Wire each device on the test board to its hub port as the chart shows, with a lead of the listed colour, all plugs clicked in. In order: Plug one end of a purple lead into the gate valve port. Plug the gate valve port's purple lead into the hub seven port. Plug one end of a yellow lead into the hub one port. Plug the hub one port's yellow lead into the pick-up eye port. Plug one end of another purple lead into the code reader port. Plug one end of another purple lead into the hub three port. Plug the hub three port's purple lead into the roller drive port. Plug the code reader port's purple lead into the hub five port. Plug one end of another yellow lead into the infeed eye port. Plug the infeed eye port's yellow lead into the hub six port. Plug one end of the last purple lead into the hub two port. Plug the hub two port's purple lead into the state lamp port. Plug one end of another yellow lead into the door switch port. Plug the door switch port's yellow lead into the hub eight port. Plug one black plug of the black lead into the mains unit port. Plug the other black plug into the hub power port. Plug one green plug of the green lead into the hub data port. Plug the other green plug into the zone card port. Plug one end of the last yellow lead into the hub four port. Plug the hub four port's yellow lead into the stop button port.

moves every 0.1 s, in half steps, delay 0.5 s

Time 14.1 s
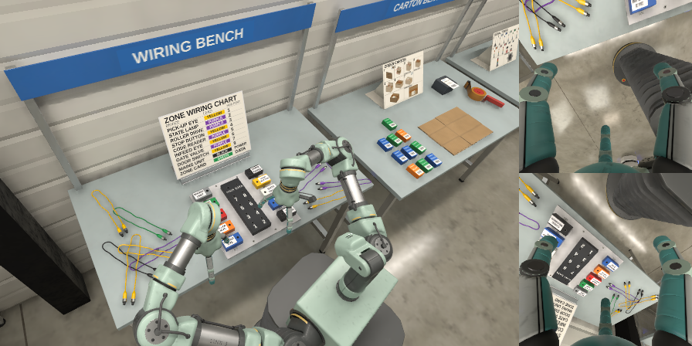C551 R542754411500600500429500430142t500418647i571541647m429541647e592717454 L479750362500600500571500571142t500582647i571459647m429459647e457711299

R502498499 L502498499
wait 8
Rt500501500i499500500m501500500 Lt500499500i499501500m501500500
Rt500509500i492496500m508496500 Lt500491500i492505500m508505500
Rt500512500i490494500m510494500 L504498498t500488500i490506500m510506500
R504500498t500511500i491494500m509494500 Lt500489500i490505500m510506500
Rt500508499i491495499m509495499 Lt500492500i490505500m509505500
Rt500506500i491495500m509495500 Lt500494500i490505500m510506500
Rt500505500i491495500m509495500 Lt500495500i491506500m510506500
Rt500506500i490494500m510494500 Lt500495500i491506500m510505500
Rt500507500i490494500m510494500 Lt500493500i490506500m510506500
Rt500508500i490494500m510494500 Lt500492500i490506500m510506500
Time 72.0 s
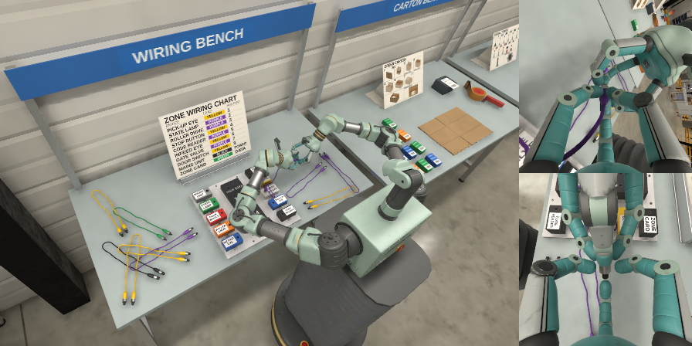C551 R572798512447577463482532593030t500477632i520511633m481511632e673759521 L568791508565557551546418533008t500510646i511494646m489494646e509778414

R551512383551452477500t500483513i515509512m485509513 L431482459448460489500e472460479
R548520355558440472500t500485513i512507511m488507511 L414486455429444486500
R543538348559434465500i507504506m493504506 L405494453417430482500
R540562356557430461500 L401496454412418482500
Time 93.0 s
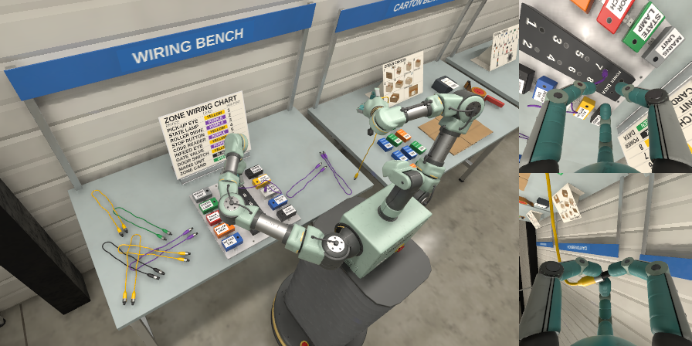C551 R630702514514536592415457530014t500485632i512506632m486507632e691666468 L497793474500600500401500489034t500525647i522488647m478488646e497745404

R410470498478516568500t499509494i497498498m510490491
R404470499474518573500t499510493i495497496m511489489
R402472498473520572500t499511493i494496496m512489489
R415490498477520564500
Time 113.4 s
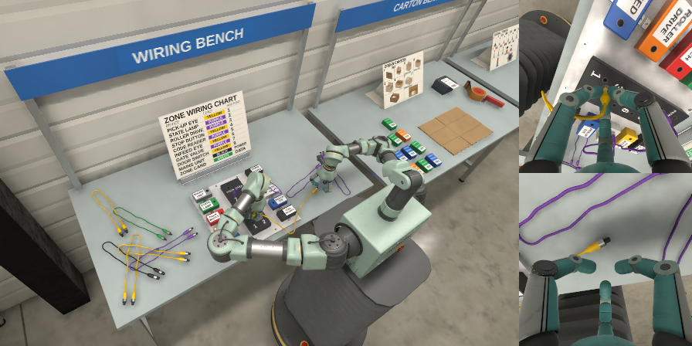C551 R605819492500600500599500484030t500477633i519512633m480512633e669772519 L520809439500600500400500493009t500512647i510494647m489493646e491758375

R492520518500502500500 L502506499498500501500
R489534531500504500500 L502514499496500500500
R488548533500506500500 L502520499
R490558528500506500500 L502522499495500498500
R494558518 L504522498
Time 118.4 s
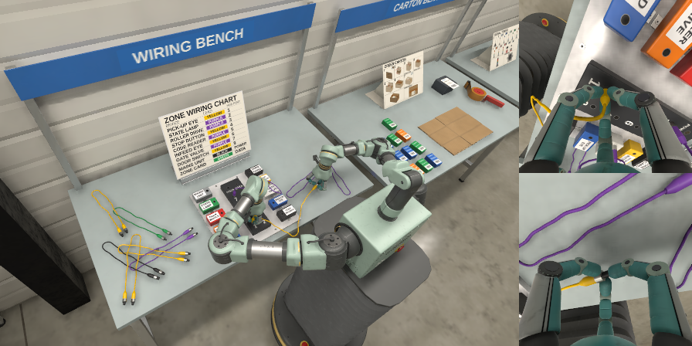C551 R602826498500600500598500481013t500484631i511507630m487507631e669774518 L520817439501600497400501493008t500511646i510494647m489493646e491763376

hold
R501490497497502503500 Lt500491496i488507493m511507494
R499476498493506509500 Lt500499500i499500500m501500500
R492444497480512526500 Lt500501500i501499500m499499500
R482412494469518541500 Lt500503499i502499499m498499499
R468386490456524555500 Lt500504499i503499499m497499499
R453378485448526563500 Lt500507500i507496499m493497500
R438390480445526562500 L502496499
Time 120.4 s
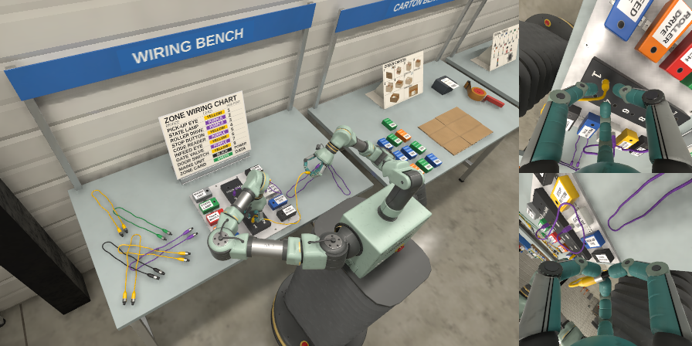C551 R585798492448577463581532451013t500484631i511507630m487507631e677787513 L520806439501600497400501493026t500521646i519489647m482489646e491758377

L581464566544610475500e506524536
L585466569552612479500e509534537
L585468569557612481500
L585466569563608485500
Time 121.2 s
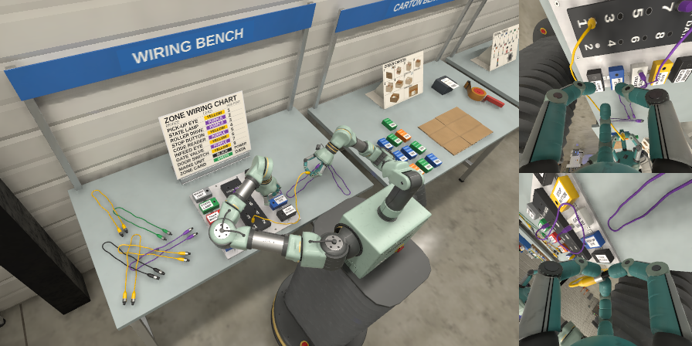C551 R585798492448577463581532451013t500484631i511507630m487507631e677787513 L538788454526595517430507571034t500525646i522487647m479488646e492754385

L585470569588592503500
L587472568592586507500
L584478567595582510500
L579492560594572513500
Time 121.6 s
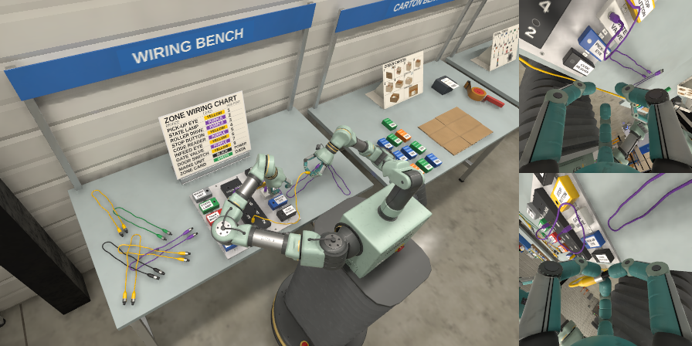C551 R585798492448577463581532451013t500484631i511507630m487507631e677787513 L549783464542586529471483594034t500525646i522487647m479488646e493758390

Rt500510493i495496497m511490490 L572506553588562513500
L554514536567544511500
L535512522546528507500
L517508510525514503500
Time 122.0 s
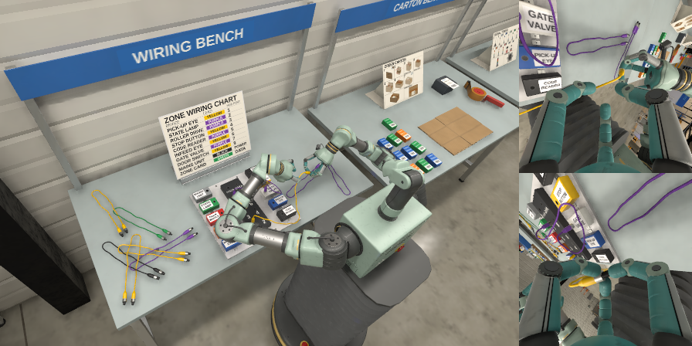C551 R585798492448577463581532451013t500484631i511507630m487507631e677787513 L563779476558571540516442580034t500525646i522487647m479488646e496765396

hold
L504500498504502500500
hold
hold
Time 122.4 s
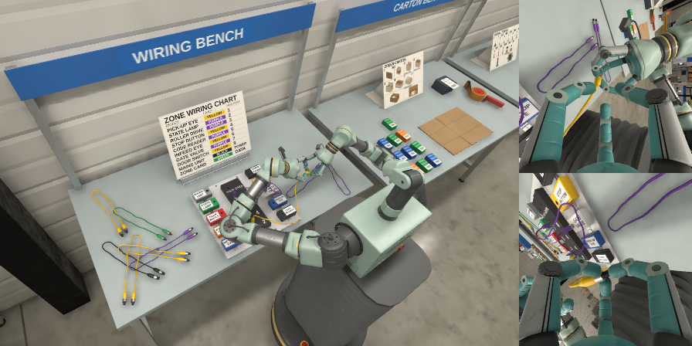C551 R585798493448577463581532451013t500484631i511507631m487507631e677787513 L574779484568555548542417536034t500525646i522487647m479488646e501776401

hold
hold
hold
hold
hold
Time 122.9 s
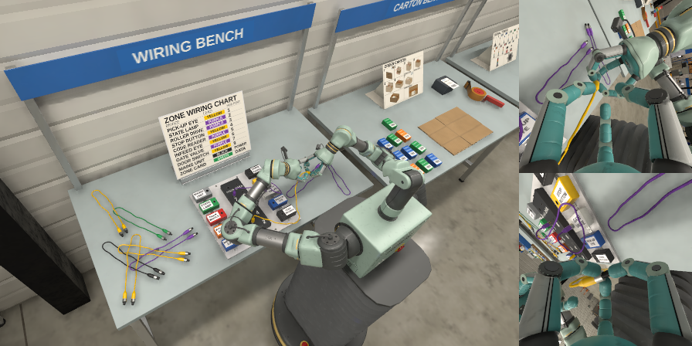C551 R585798493448577463581532451013t500484631i511507631m487507631e677787513 L575780485569553549543415531034t500525646i522487647m479488646e501777401

L503500501
R503496497 L506504504498500501500
L515516509497500503500
L523528514496500506500
R501498497 L529538518496500506500
L529542518496500506500
L523542514
L516538508
Ri496497498m511489489 L510528502
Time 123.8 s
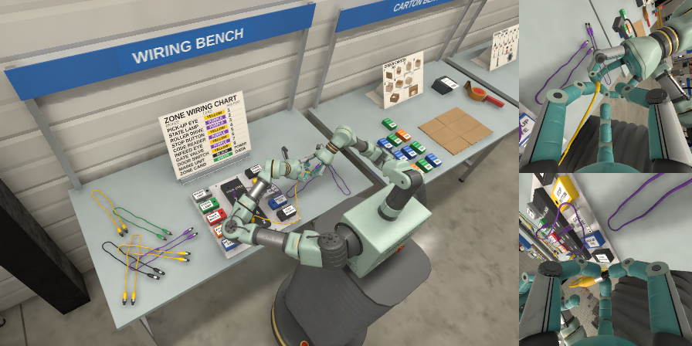C551 R585798492448577463581532451013t500484631i511507631m487507631e677787513 L576781486569554549544416531034t500525646i522487647m479488646e502778402

L506518500
L504508498
hold
hold
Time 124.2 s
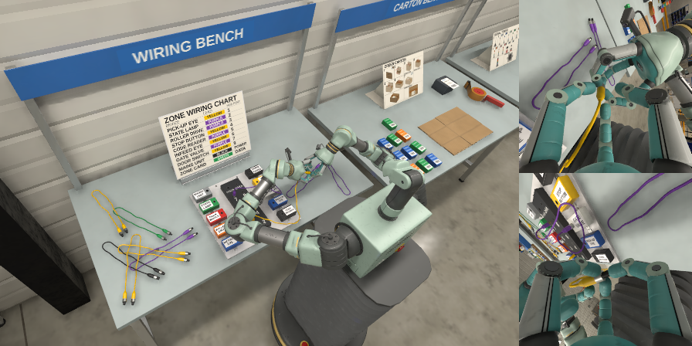C551 R585798492448577463581532451013t500484631i511507631m487507631e677787513 L580789489567557547546418533034t500525646i522487647m479488646e505780406

Lt500496500i496502499m503502500
Li495503499
Lt500496500i496503500m503502500
Lt500496500i496502500m503502500
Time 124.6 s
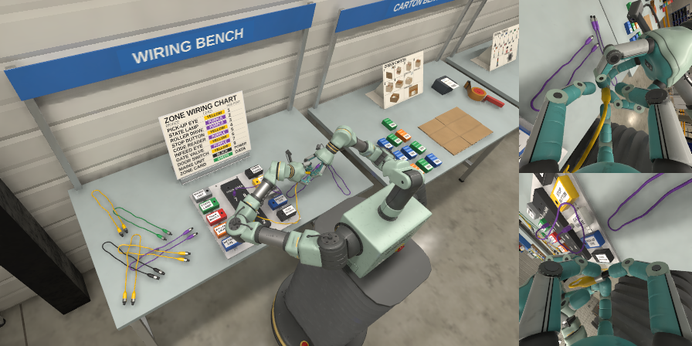C551 R585798492448577463581532451013t500484631i511507631m487507631e677787513 L581791489567557547546418533034t500525646i522487647m479488646e505782406

Lt500496500i497502500m503502500
Lt500496500i496502500m503502500
Lt500496500i496502500m504502500
Lt500496500i496502500m504502500
Lt500496500i496502500m504502500
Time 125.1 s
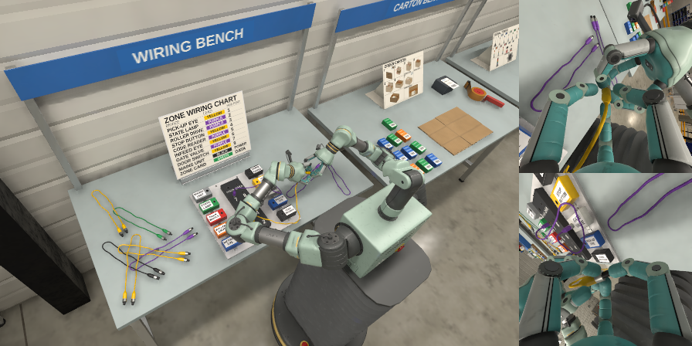C551 R585798492448577463581532451013t500484631i511507631m487507631e677787513 L581791490567557547546418533026t500521646i518490646m481489646e505782406

Lt500495500i496502500m504502500
Lt500501500i496503500m499500500
Lt500496498i496503497m504503497
Lt500490494i488507492m513508492
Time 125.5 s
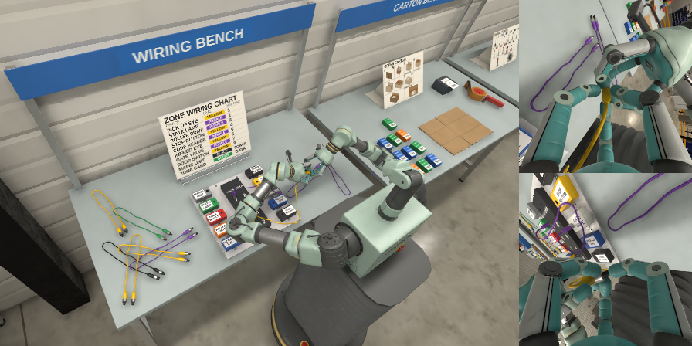C551 R585798492448577463581532451013t500484631i511507631m487507631e677787513 L581791490567557547546418533017t500516646i514492646m485491646e505782406

Lt500487493i486508490m516509491
hold
Lm514508492
Lt500488494
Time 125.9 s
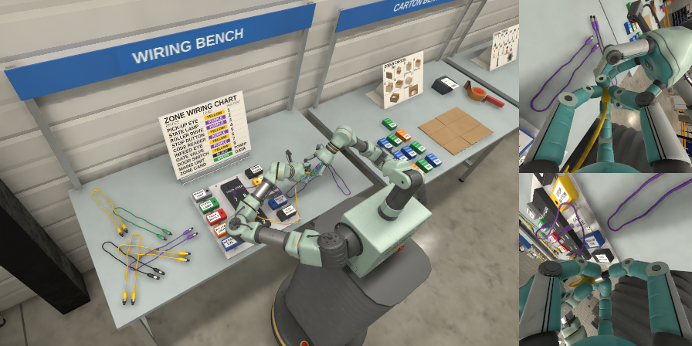C551 R585798492448577463581532451013t500484631i512507631m487507631e677787513 L581791490567557547546418533012t500514647i511494647m487492647e505782406

Li486508491m515509491
hold
Lt500487494i485508491
Lt500487493i485508490m516509490
Li484509490m516510490
Lt500486493
Rt499508494i498498499m509489491 Li484509489m517510489
Rt500507496i499499500m507491493 Lt500486492i483509489
Li483510489m518511489
Lt500485492i482510488
Rt500505497m506494495 Lm519511488
Rt500502499i499500500m502498499
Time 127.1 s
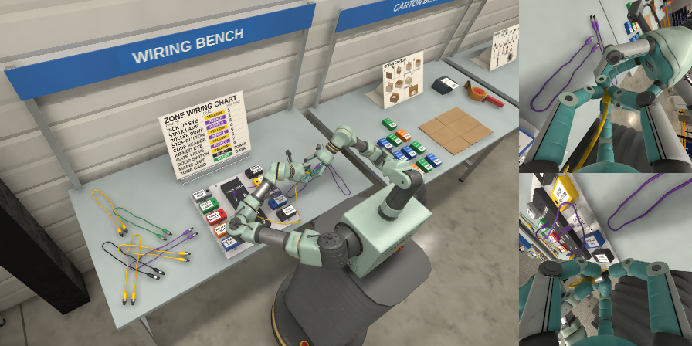C551 R585798492448577463581532451013t500484631i511507631m487507631e677787513 L581791490567557547546418533009t500512646i510494646m488493646e505782406

Rt500499500i501500500m499500500 Lt500484491i481511487m519512487
Rt500498500i502501500m498501500
Rt500497500i503502500m497501500
Rt500496500i504502500m497502500
Rt500495500i505503500m495503500
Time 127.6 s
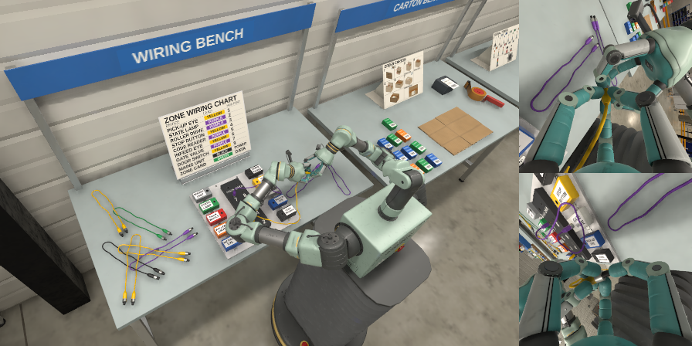C551 R585798492448577463581532451014t500484631i512507631m487507631e677787513 L581791490567557547546418533008t500512646i510494646m489493646e505782406

Rt500497501i505503501m496502501
Rm497502501
hold
hold
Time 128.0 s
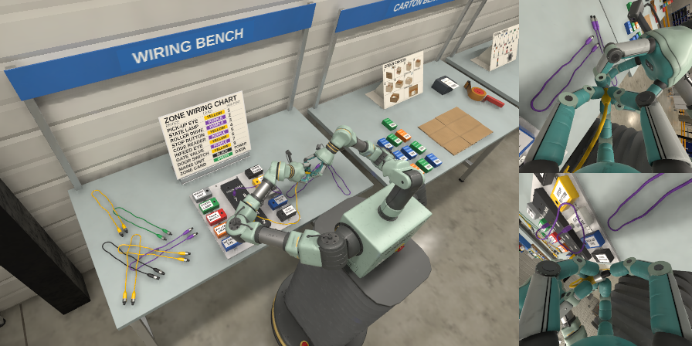C551 R585798492448577463581532451019t500481632i514508632m485508632e677787513 L581791490567557547546418533008t500512646i510494646m489493646e505782406

hold
hold
hold
hold
R507494501
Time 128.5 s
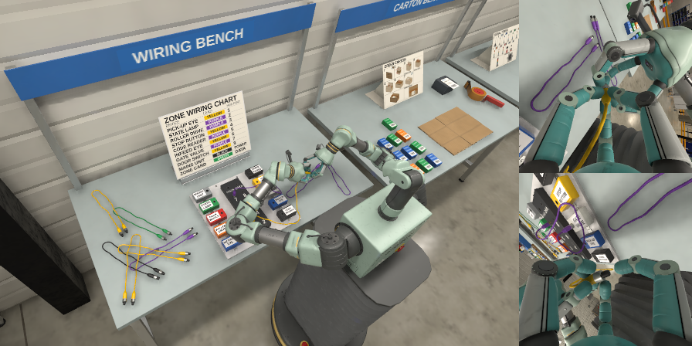C551 R585798492448577463581532451030t500477633i520511632m480511632e677787513 L581791490567557547546418533008t500512646i510494646m489493646e505782406

R515492509 L498496496
R531490528500504496500 L492490490497500499500
R545490551500508489500t500496500i503502500m497502500 L483484485493496499500
R554494584501518476500t500490502i511506504m490506504 L471480477480486498500
R558500614503528464500t500487508i517510513m483510513 L461480473461472495500
R559508638504538453500t500482514i513508512m487508512 L455484469439452493500
R560512650506544448500t500487511i510506509m490506509 L452490468421436492500
R560514655508548447500 L452496468413424493500
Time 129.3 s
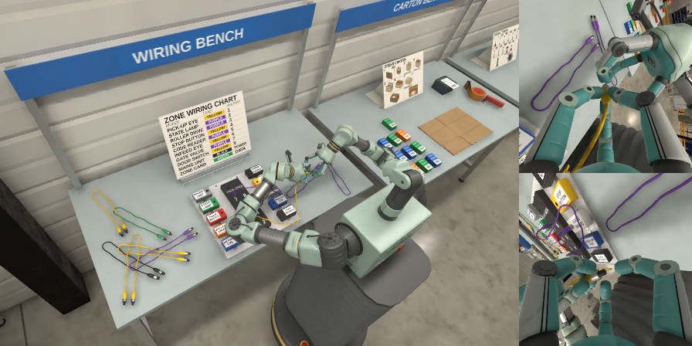C551 R589797496448578464581530450031t500476633i520512632m480512633e681785513 L580791489567557547546418534008t500512646i510494646m489493646e505781405

R560516655511550448500 L452498468411416494500
R559530649513552449500 L453498470414408497500
R555548637517552452500 L455498469418404500500
R546574617519552453500e453492507 L455498469424400504500
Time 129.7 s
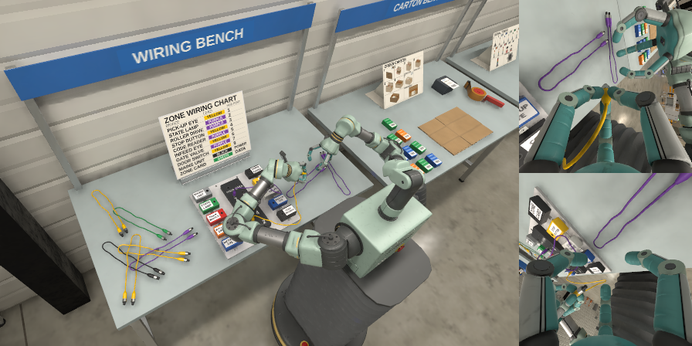C551 R596798512458586471578517439066t500459644i536521644m464521644e684777516 L574789485562565544537426556008t500512646i510494646m489493646e502777404

R537594595522548458500 L453498470430396508500
R526588567519540466500 L453498470436392512500
R516570543516528476500 L453500470439390515500e511452532
R507540523e476508499 L455500469445388519500e511456532
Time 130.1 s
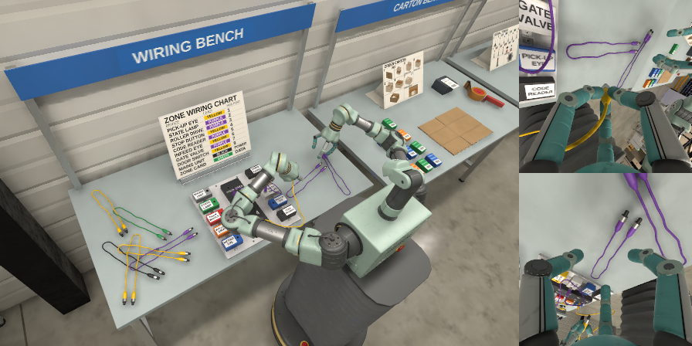C551 R606802536477596483562501421073t500455647i539523647m461523647e683765520 L566789481547581534501461592008t500512646i510494646m489493646e501767406

R504518509506508493500 L455500469451388523500e512460530
L457506468459392526500
L457514470468402526500
L461534475477424523500
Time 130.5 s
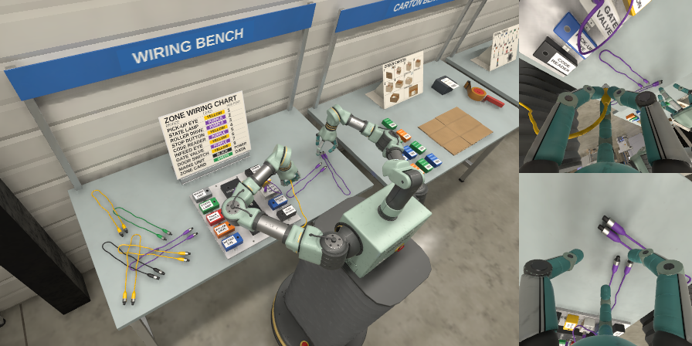C551 R612816553497600497539498408074t500455647i539523647m461523647e676765520 L558790475526594520444498583008t500512646i510494646m489493646e501756411

L467552479486450514500
L473572483492474508500
L480578484
L487570490
